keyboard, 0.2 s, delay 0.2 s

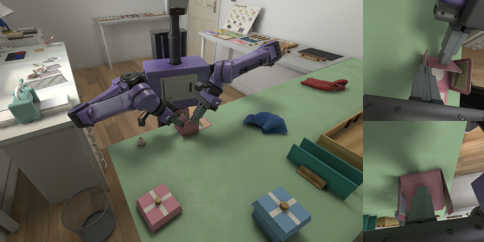R -14 473 596, 57 77 29, -46 0 89, 0. L 49 442 578, -49 85 -21, -46 -4 89, 0. Base. Camera 519, -1 61 79, 100 1 0

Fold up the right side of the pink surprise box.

R> a6 r18 w11 k2 j3 z14 L> d14 w6 z22
